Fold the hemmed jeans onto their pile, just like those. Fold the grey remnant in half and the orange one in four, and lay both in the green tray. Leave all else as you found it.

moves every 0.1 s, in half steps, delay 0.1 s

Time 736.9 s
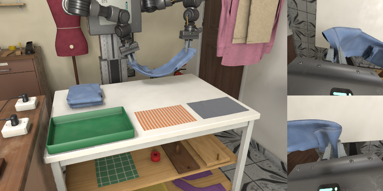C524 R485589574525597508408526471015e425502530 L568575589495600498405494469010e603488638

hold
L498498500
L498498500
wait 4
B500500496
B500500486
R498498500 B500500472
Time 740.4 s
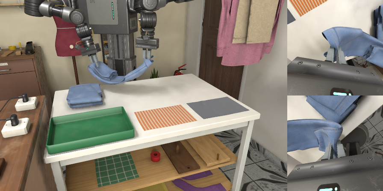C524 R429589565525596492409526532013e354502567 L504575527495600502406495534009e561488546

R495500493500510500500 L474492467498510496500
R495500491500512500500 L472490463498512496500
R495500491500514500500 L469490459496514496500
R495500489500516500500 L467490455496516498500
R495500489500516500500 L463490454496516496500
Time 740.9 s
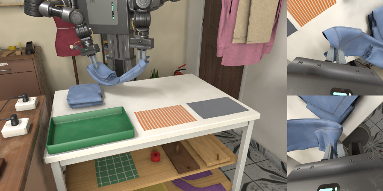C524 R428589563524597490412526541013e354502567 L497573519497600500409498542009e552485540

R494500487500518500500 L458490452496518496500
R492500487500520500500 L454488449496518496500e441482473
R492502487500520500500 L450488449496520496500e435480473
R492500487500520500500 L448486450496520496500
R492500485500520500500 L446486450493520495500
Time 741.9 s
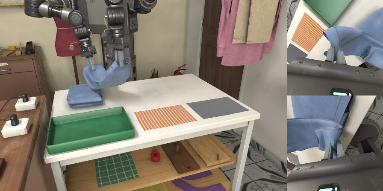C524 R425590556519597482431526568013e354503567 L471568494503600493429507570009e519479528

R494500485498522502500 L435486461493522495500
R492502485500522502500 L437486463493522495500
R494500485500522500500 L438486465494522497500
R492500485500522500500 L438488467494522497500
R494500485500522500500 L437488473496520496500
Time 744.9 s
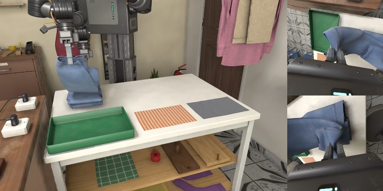C524 R419591544506597475477525594012e359503565 L424559474505597478477522595009e462481534

R502518502 L504496500
R502520502 L504496500
R504522504 L504496500
R502524504498502500500 L504496500
R502524504
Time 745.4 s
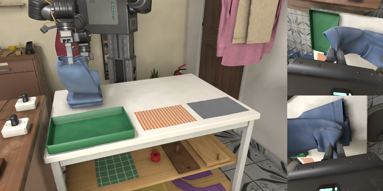C524 R420596544506597475477526594012e359507566 L424558474505597478477522595009e462480534

R500526504498500500500 L502500502
R500526504 L500504504
R499526506 L498508504502502500500
R499522506 L499512506
R498518504 L497514508502500502500
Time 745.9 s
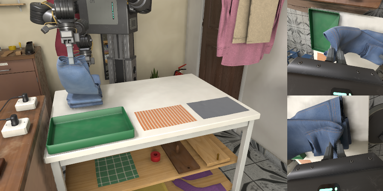C524 R420603545506596474477527594012e360512566 L425559474505598479477522595009e463480534

R500510502 L497516510504500502500
R500506502 L497516512508500501500
L498516514510500501500
L496514517510500503500
R500502500 L496514519508500503500
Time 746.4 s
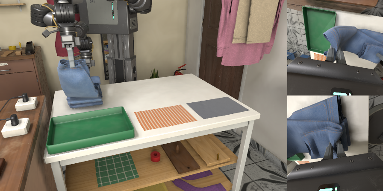C524 R420605546506596473477527594012e360514566 L424563477504599484477517596009e463483533

L496514519508500503500
L496514519508500501500
L496512519508500501500
L496510515506500501500
L495508513504500502500
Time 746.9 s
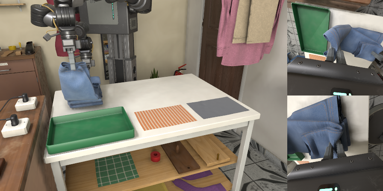C524 R420605546506596473477527594012e360514566 L423567481502600491477509597008e463485533

hold
hold
hold
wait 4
R500500500500500500514
R500498500500500500527
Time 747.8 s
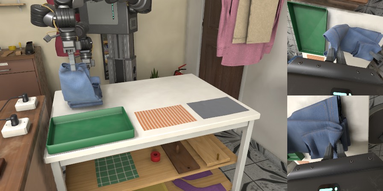C524 R420605546506596473477527594012e360514566 L423568483502600493477507597008e463485532

R500494500502500500500
R500494500502500500528
R500494502
R500494502502500500513
R500492502
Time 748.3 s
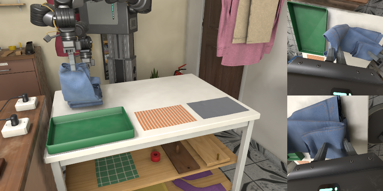C524 R420604546506596474477526594052e360513566 L423568483502600493477507597008e463485532

R498492500502500502512
R498494500
R500494500502500500513
R500494502
R500492502
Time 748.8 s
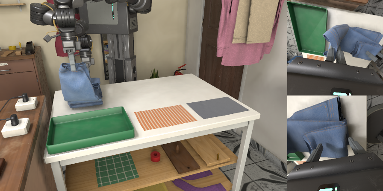C524 R420603546506597476477525594090e360512566 L423568483502600493477507597008e463485532

R500482502502500502500
R500472502504500502500
R500462504506500503500e504460496
R499456506508500503500e509446495
R497454510508500503500e508434499
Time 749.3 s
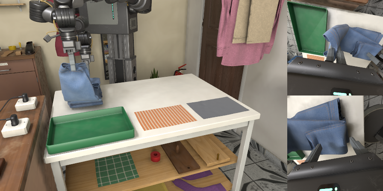C524 R420597546505598479477522595090e360507565 L423568483502600493477507597008e463485532

R494458515508500501500e500446502 Le502498500
R481462524508500501500
R467462532508500503500 L500496500
R453468544510500503500e463452512
R443470549510500503500e458442517
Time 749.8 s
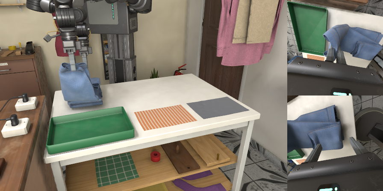C524 R416587551503599486477515596090e358495566 L423568483502600493477507597008e463485532

R438474553510500503500
R438480553508500501500
R439484549508500501500
R441488545506500501500
R444492541506500501500
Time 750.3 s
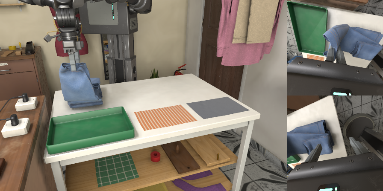C524 R401581564502600493476507597090e345486571 L423568483502600493477507597008e463485532

R446494538506500501500
R448494536506500501500
R450494534504500502500
R453496531504500502500
R459498527504500502500e466490522
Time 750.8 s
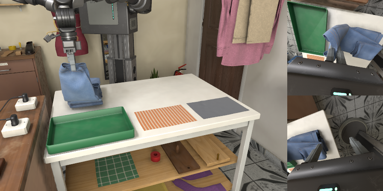C524 R388579574501600498476503597090e332485578 L423568483502600493477507597008e463485532

R466498522
R474498517502500502500
R485500510
hold
hold
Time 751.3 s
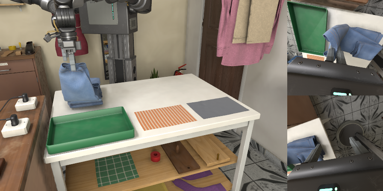C524 R380579579500600500476500597090e325483582 L423568483502600493477507597008e463485532

hold
hold
hold
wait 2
L499496508
L498492518
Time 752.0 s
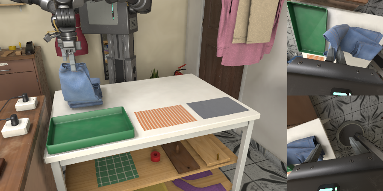C524 R380579579500600500476500597090e325483582 L423568483502600493477507597008e463485532

L495490527
L495490531498500500500
L494492535
L492492537498500498500
L491494541496500498500
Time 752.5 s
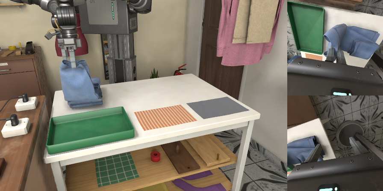C524 R380579579500600500476500597090e325483582 L422566489502600492477509597008e468481531

R500500500 L489498546
L490502549496502500500
L490506551496500498500
L488510552496500498500
L486514554496500498500
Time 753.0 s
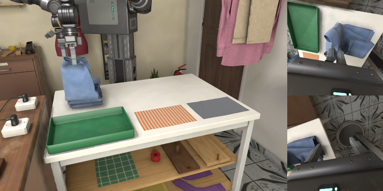C524 R380579579500600500476500597090e325483582 L419566501503599488477513596008e471479531

L486518552496500498500e490500503
L486520552496500498500e485492508
L488522550496500498500e479490510
L490526549496500498500e479498508
L489528546496500498500
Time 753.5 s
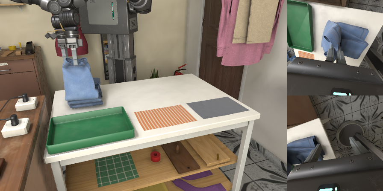C524 R380579579500600500476500597090e325483582 L416571514504599484477517596008e468478532

L491530541494500499500
L490532537
L490532537496502498500
L492530533496500498500
L493528529
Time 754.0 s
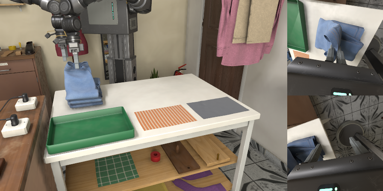C524 R380579579500600500476500597090e325483582 L413579524505598480477521595008e463482533

L495528525496500500500
L496524521
L496522517
L498518514498500498500
L499510508
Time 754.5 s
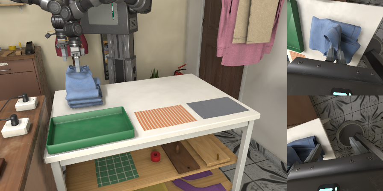C524 R380579579500600500476500597090e325483582 L412586530505597477477523595008e459486534

L498502504
hold
hold
hold
hold
L498504502
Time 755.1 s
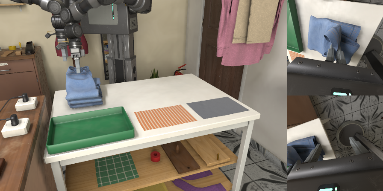C524 R380579579500600500476500597090e325483582 L412587531506597476477524594008e457487535

L499508506
L497514508
L497518510498500500500
L497522510
L497524510496500500500
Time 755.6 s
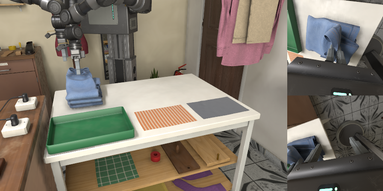C524 R380579579500600500476500597090e325483582 L411590533506597476477525594008e456490535

L497524508
L499524508498500498500
L498524504498500498500
L498522504
L500518502
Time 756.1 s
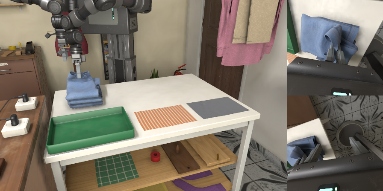C524 R380579579500600500476500597090e325483582 L411596535506596474477527594008e453494536

L500514502498502500500
hold
hold
hold
L500500500
hold
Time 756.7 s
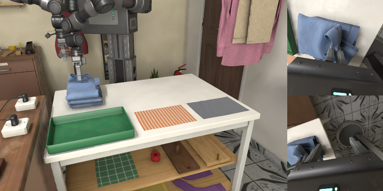C524 R380579579500600500476500597090e325483582 L410599535506596473478527594008e452497537

L502500500500498500516
L500498502502500500500
L498494504504500500531
L499492506504500502500
L499492506504500502530
L499492506504500502500
L499492506504500502517
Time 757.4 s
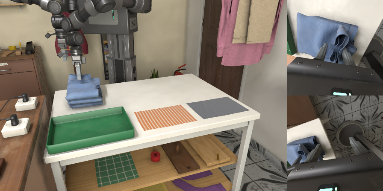C524 R380579579500600500476500597090e325483582 L410598536506597476478525594053e453496536

L499492506504500502500
L499492506506500501516
L499492506
L499492506504500502516
L499494506504500502500
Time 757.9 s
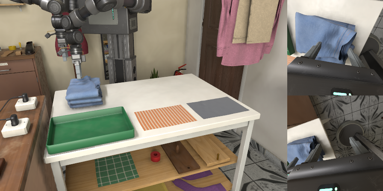C524 R380579579500600500476500597090e325483582 L410596537505598480477520595085e455495535

L499494506506500501500
L498496504
hold
hold
hold
hold
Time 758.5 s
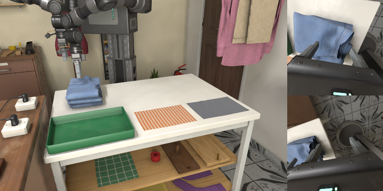C524 R380579579500600500476500597090e325483582 L410595539504599483477517596100e456494535

hold
hold
L502500500
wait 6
L502498500502500500492
L504498498504500502479
L503496494504500502500
L503496494506500501471
L503496494506500501500
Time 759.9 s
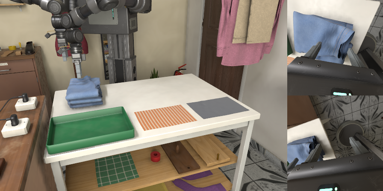C524 R380579579500600500476500597090e325483582 L410594538503599485477515596079e457494534

L503498494508500503479
L502498496508500503500
L502500496510500503479
L502502498510500501500
L502504500508500501485
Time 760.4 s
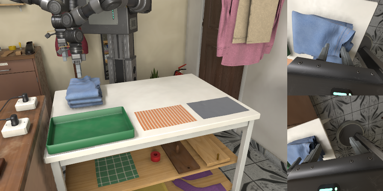C524 R380579579500600500476500597090e325483582 L411594536502600492477508597030e461494532

L502510502508500503500
L502516502508500503500
L501518506
L499518510
L496518519502500500500
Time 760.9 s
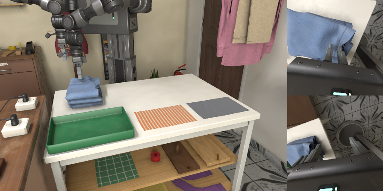C524 R380579579500600500476500597090e325483582 L411597537500600499477501597015e464497531

L495516523502500500497
L495514523
L496514519e490504503
L498514514
L497512512
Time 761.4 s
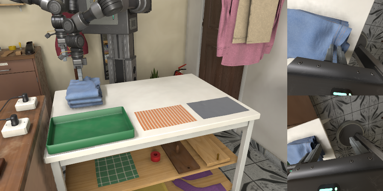C524 R380579579500600500476500597090e325483582 L410601542500600500477500597012e462500531

L497508512
L497508510
L499506506
L499506506
L498504504
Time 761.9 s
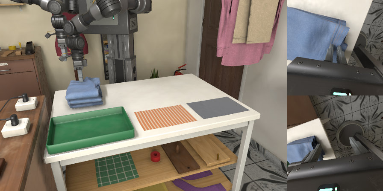C524 R380579579500600500476500597090e325483582 L410603544500600500477500597012e460502532

L500504504
hold
L500502502
hold
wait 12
L500496500
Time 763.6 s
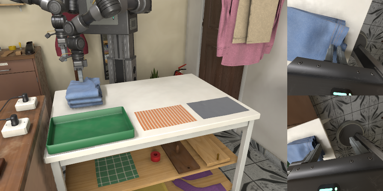C524 R380579579500600500476500597090e325483582 L409604545500600500477500597012e460502532

L500492500
L500488502
L500484502
L500478500
L500474500
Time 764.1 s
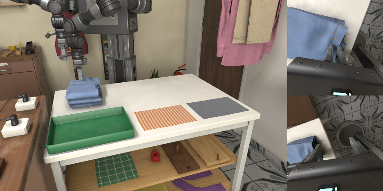C524 R380579579500600500476500597090e325483582 L409601545500600500477500597012e460501532

L500470500
L502466498500496500507
L509458493500490500500
L519450488500482500514
L530442479500478500500
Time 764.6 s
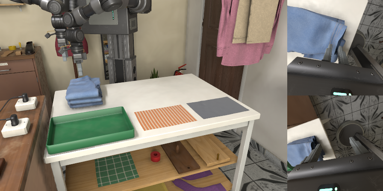C524 R379579579500600500476500597090e325483582 L410592544500600500473500596025e462495531

L541444473500476500505
L545454471500476500500
L545468471500476500500
L543478471500474500500
L541484473500472500505
